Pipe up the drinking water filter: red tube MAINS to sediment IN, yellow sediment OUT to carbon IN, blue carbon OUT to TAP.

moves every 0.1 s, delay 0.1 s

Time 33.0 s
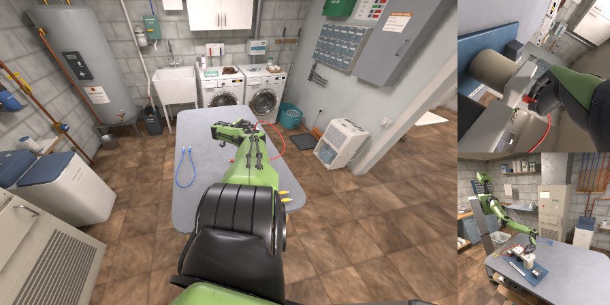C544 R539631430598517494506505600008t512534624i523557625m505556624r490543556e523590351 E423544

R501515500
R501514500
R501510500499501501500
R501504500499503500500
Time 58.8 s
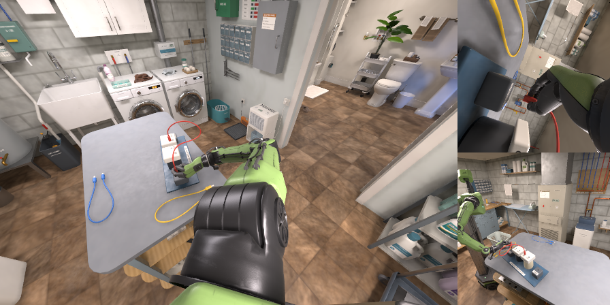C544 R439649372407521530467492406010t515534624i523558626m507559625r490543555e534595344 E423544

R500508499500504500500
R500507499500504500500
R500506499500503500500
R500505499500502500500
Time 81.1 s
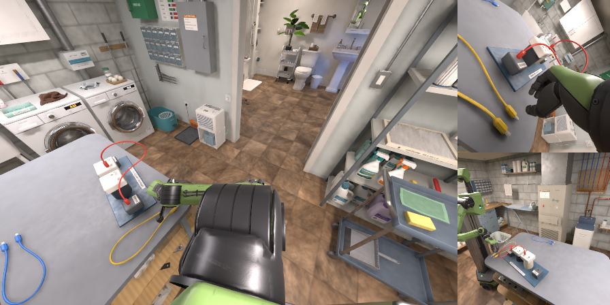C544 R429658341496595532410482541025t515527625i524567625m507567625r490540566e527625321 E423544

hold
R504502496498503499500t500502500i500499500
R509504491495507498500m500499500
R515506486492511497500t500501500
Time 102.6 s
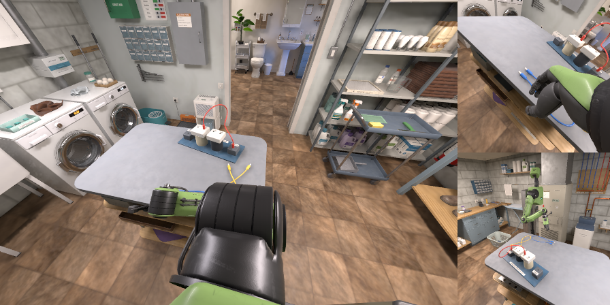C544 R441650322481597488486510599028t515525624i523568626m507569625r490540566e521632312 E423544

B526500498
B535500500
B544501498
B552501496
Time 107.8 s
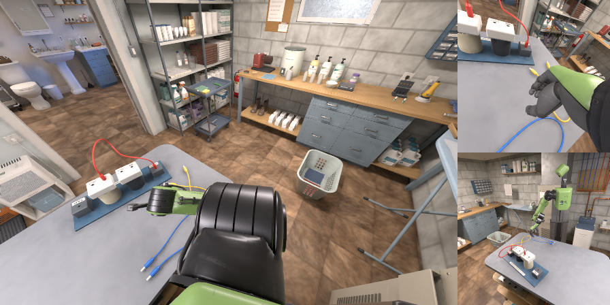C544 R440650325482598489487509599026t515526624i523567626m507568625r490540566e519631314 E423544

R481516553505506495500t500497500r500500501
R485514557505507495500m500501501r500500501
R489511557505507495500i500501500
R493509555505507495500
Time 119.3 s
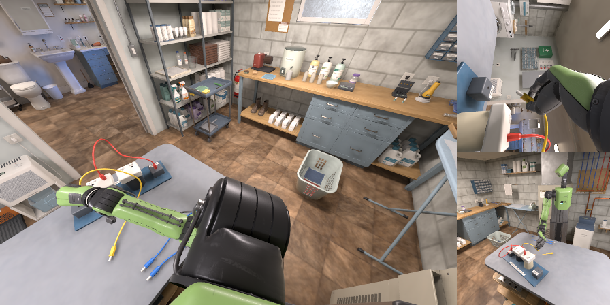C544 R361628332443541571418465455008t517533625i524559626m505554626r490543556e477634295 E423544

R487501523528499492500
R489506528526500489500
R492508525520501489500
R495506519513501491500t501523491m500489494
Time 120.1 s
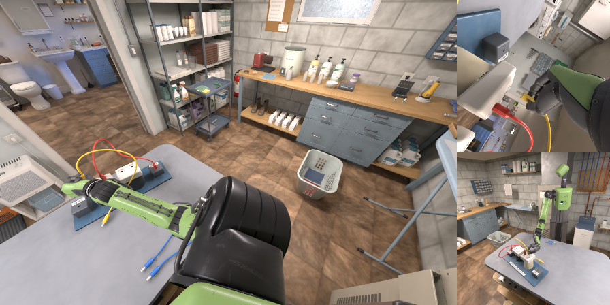C544 R354629346447514583416505446008t517533625i524559626m505555626r490543556e469629300 E423544

R500500499
hold
R500500499501500500500
R500504499504499500500
R500508499506498500500
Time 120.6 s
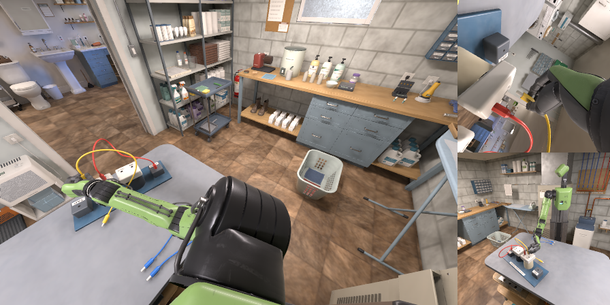C544 R354629346447514583416505446008t517533625i524559626m505555626r490543556e469629300 E423544

R500510499
R500509499502499500500
R500508499
R501508500
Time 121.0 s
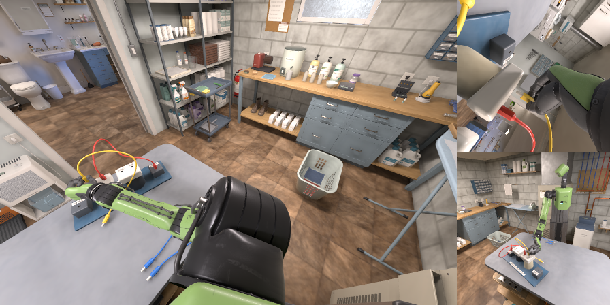C544 R354633346445508583417509444008t517533625i524559626m505555626r490543556e470630300 E423544

R500506500
R500505500
R500505500
R500506500t501524491i497487496m500488494
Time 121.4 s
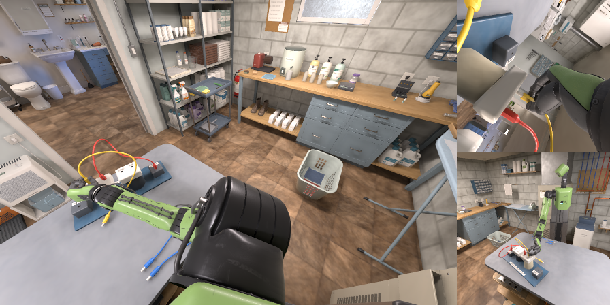C544 R354635346445508583417508444008t516533625i524559626m505555626r490543556e470630300 E423544

R500507500t502527489i497486495m500486493
Rt502530488i497485494m499485492
R501508500t502530487i497484493
R501507500
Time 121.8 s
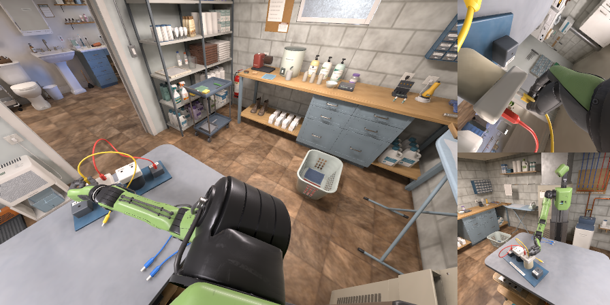C544 R354635346445508583417508444007t515534624i524558626m502554626r490543556e470630300 E423544

hold
hold
hold
hold
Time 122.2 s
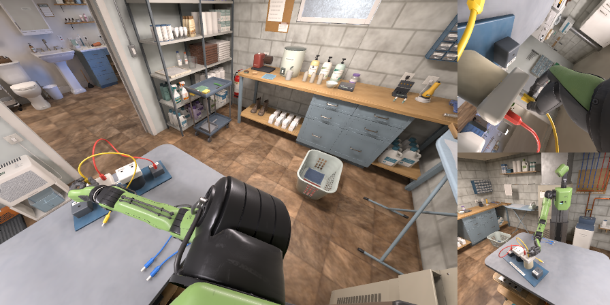C544 R354636346445508583418508444006t515534624i524559626m501552625r490543556e470630299 E423544

Rt504534484i496481492m504485491
R501503500t505542477i495477489m503481488
R501507501498500499500t506543476
R501513501496501499500i495476489m500479487
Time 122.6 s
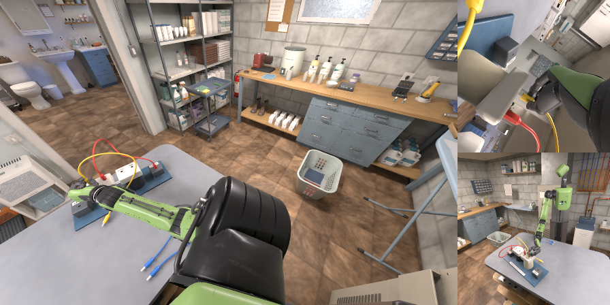C544 R354636346445508583418508444006t517534624i524558626m504553625r490543556e470630299 E423544

R501518502t504544475
R501519501498500498500i495476489m498478487
R501521501498500497500
R500519502
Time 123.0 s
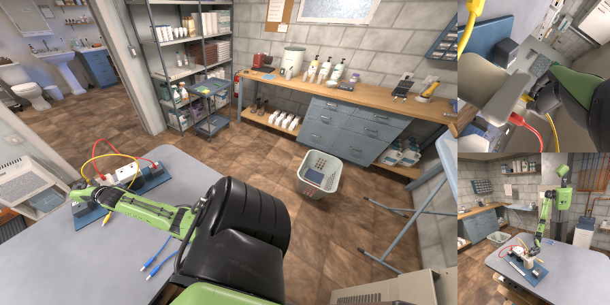C544 R353637347445509583417506444007t517534625i523558626m506553625r490543556e469630300 E423544

R500511501499500497500
R500503501499500499500
R500501501
hold
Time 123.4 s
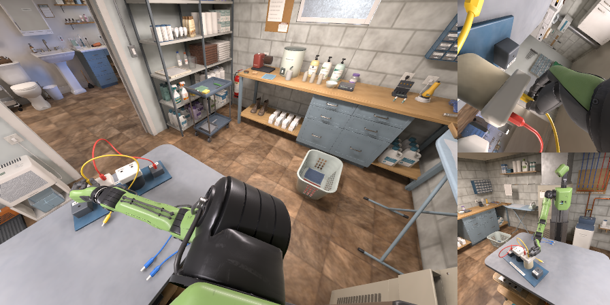C544 R354637346445509583417505444006t518534625i524558626m506553625r490543556e470630299 E423544

R500502500500500499500
hold
Rt504544476
Rt502534484i496484492m499486491r500499502
Rt499511495i498498497m500502497r500499505
Rt497494499i500508499m501514499r500497507
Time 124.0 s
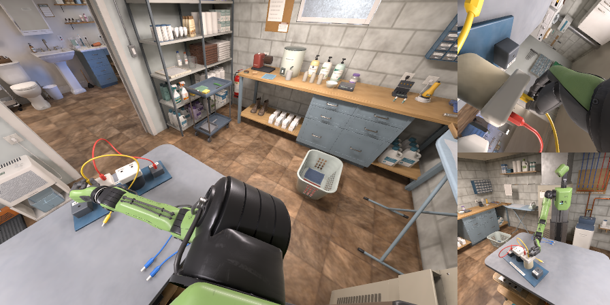C544 R354637346445509583417506444007t518533625i524558626m506553625r490543556e470630299 E423544

Rt497492500i500509500m501515500r500498508
Rt498491500i500509500m501513501
Rt499495501i500504501m500504501
Rt500499500
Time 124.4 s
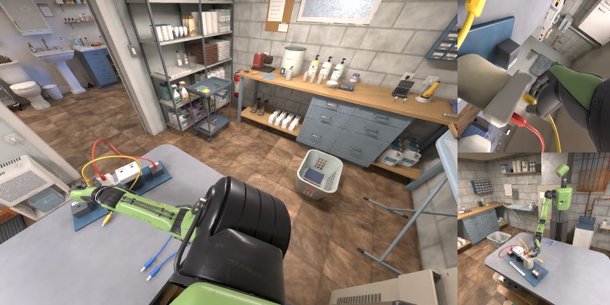C544 R355638346445510583417506444026t515527624i524568625m506569625r490540565e471630299 E423544

R500498500i500499500m500498500
R500495500498500501500
R500492500496501503500
R501491500495501505500
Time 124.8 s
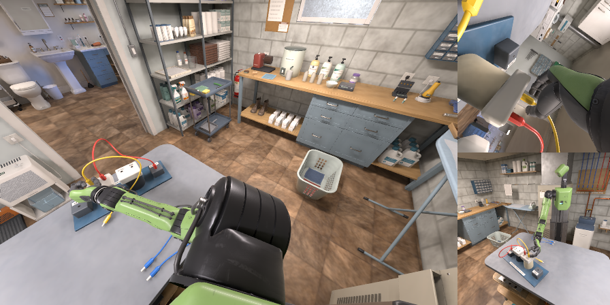C544 R354637346445510583417505444027t515526624i524568625m507568625r490540566e471630299 E423544

R502492501494500506500
hold
hold
R500500499
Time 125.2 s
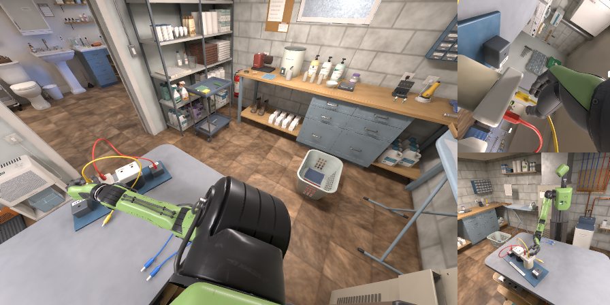C544 R355634346444512582417495445027t515526624i524568625m507568625r490540566e471630300 E423544

R500500499500500500500
Rt500503500i500496500m500496500
Rt500504500i500495500m500495500
Ri500495500m500495500
Rt500503500i500495500m500495500
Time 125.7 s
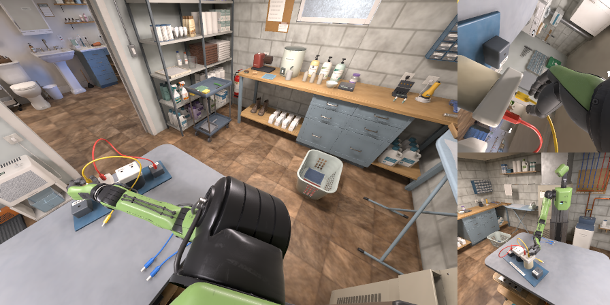C544 R355634346444512582417495445020t515529624i524564625m507564625r490540566e472630300 E423544

Rt500503500i500495500m500495500
Rt500503500i500495500m500495500
Rt500503500i500495500m500495500
Rt500503500m500495500
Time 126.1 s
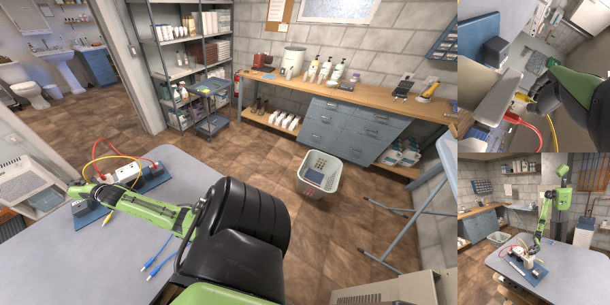C544 R355634346444512582417495445011t515532624i524559626m507558625r490540566e472630300 E423544

Rt500504500i500500499m500495500
Rt500504500i500501499m500495500
Rt500504500m500495500
Rt500505500m500494499
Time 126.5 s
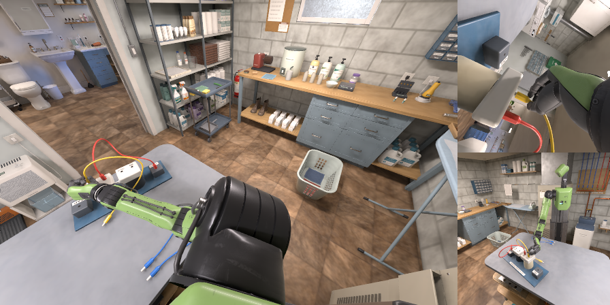C544 R355634346444512582417495445006t515535624i524558625m507553626r490540566e472630300 E423544

Rt500506500i500501500m499494499
Rt500507500m499498499
R500500501t501513496i499495499m499492496
Rt504534484i497484495m498480489r500500498
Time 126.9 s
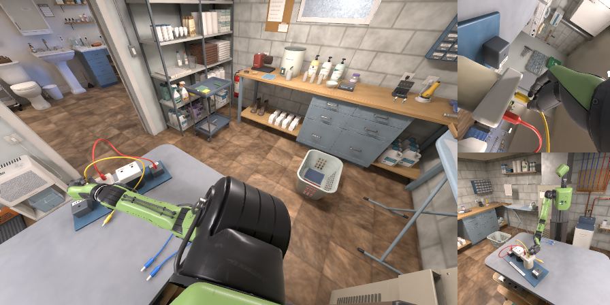C544 R355634346444512582417495445004t515536626i524559625m507553627r490540566e472630300 E423544

Rt507549468i495476489m496471481r500500497
Rt508549467i495477488r500500497
R500502501t507546471i496481490m496473482r500500497
R500510503499500499500t506542476i496484492m497475485r500500497
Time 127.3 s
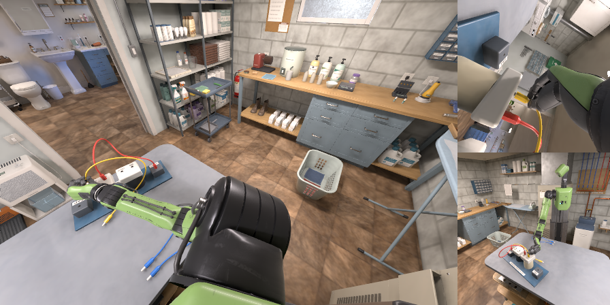C544 R355634346444512582417495445000t515538625i524553624m507552627r490540563e472630300 E423544

R500519504499501497500t505538480i497486494m497478487r500500497
R500528505498501495500t504533484i498488495m497480489r500501498
R500537506497501494500t504529488i498491497m498483491
R501540506497501493500t503523491i498493498m498485493
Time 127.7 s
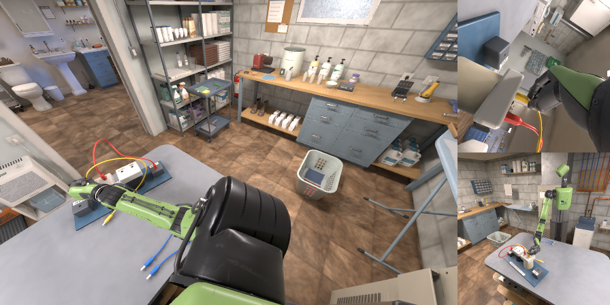C544 R353636348445512582417495445000t514537625i524554624m507552627r490541559e469630302 E423544

R501539507t502518494i499495499m499489495r500500501
R500539508t501513496i500497499m499492496r500500502
R499534507r500500502
R494506505499500499500t502515496i499494498r500500502
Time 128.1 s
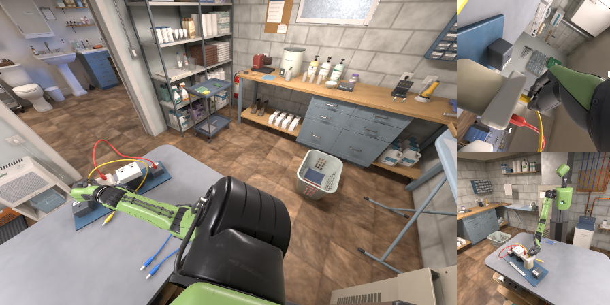C544 R353637348445512582417495445003t514536625i524558626m507550627r490541561e468630302 E423544

R494506505i498493498m499492496
Rt502517495i498492498
Rt501518494m498490495
Rt501519494i499492497
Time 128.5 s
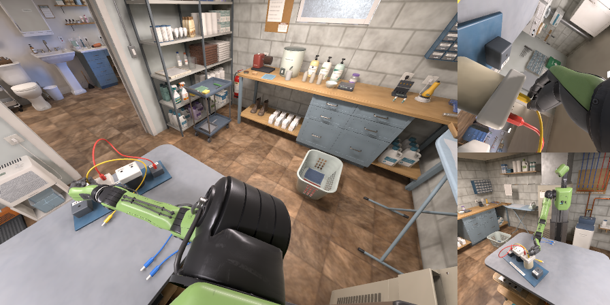C544 R353635347444511582417495444003t515536626i524557626m508551627r490541562e469630301 E423544

Rt502521493i498492497m497489494
R497509504i498491497
R498508503t503523492m499488494
Rt504524491i498490496m501487493r500500499
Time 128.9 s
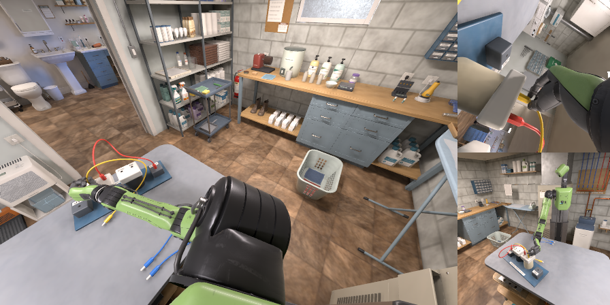C544 R354636347444512582417495444002t513536625i524557626m504551627r490541562e469630301 E423544

R498507502t504525491
R499507502t503526490i498489495m499486492
R499506501t503527490
R499505501t504528489m499485492
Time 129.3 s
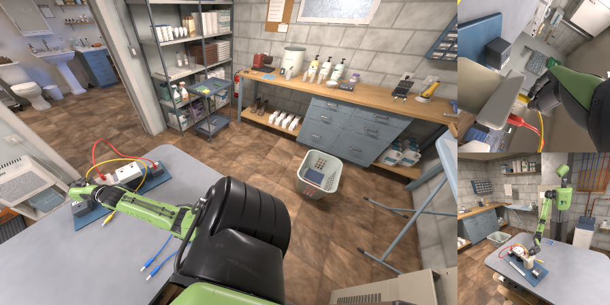C544 R354636346444512582417495444002t514536625i524556625m505551627r490541561e470630300 E423544

R500504501t504529488i498488495m500485491
R500504500t504530487m499484490r500500499
Rt503531487i497488495m497483490
Rt504532486i497487495
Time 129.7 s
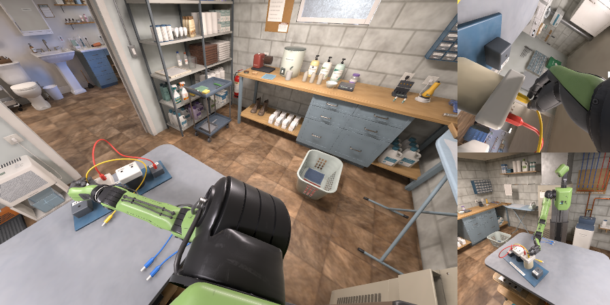C544 R354635346444512582417495444001t514536625i524555625m506551627r490541561e471630300 E423544

Rt504533486m498482490
R499505501t504534484i497487494m497482489
Rt504533485
Rt502521491i499495497m499492493r500500501
Rt501502497i501506500m499507497r500499504
Rt500491499i501512501m499514498r500499505
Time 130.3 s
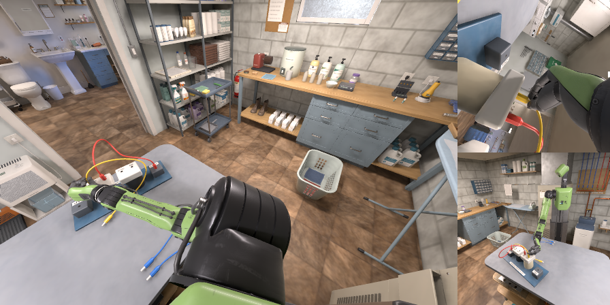C544 R354635346444512582417495444001t515537625i522555624m507552627r490541560e471630300 E423544

Rt500488500i501511501m499514499r500500504
R499502499500500500500t501488501r500500502
R500499499t500496500i500502500m500503500
hold
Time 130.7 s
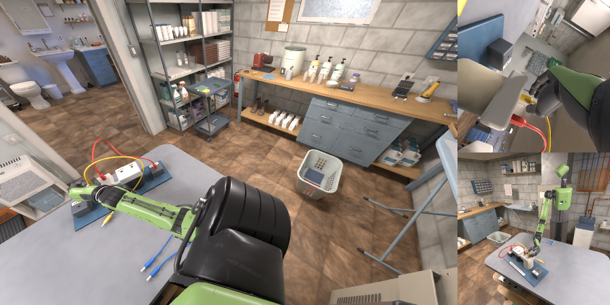C544 R355637346444513582417496445025t515527624i524567625m506567625r490540566e471630299 E423544

R502499498i500499500
R506496491499499499500t500501500
R512491485498499498500
R521486484497499499500
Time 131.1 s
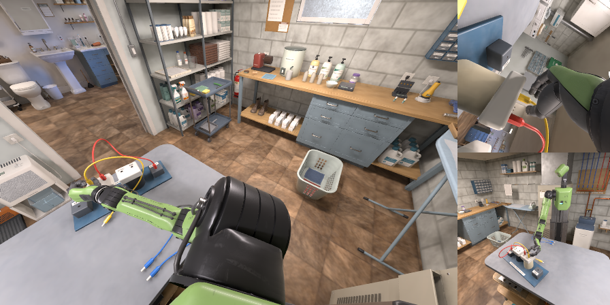C544 R355636345444513582417496444025t515526624i524567625m506567625r490540566e472631299 E423544

R528487486492500500500
R532498489482502501500
R532508490474504502500
R526512490471506502500
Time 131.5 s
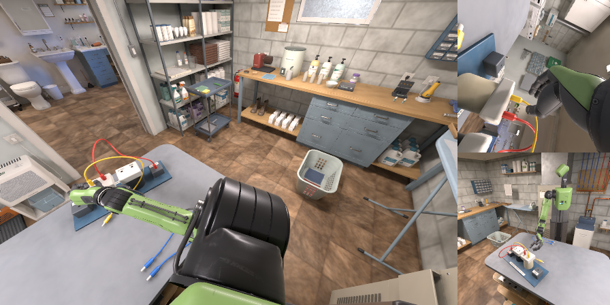C544 R366632338445525579417488446025t515527624i524567625m506567625r490540566e482635298 E423544

R519510490471507502500
R513509491471508501500
R509509492471510500500
R507510493471511500500
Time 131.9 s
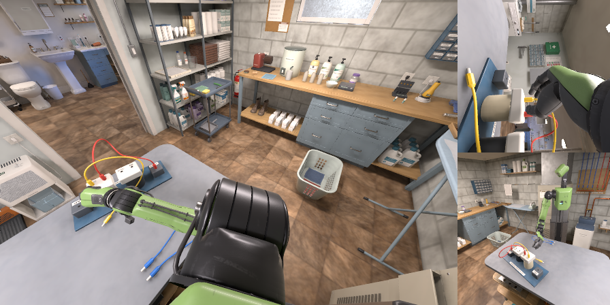C544 R376638333451556567413466464025t515527624i524567625m506567625r490540566e490637299 E423544

R504511493471512500500
R502512494472513499500
R499513495473514498500
R496514496474515496500
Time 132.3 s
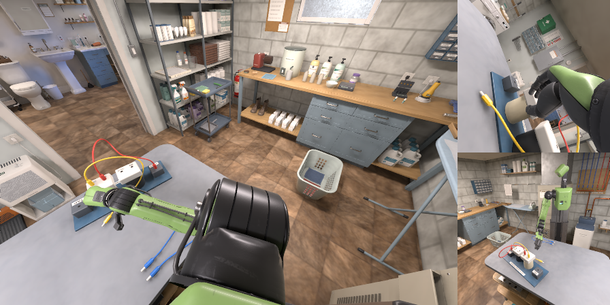C544 R378644329461580545409458497025t515527624i524567625m506567625r490540566e488637299 E423544

R493516496474516495500
R489519497475517494500
R486522497476517492500
R483523496478516490500
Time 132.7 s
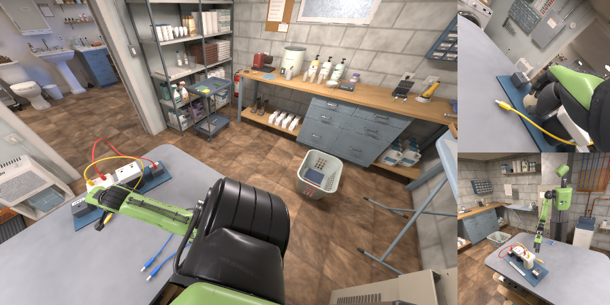C544 R376651327474595519410469532025t515527624i524567625m506567625r490540566e479634298 E423544

R482523494482513489500
R485519494487509490500
R490513495491506492500
R495506497
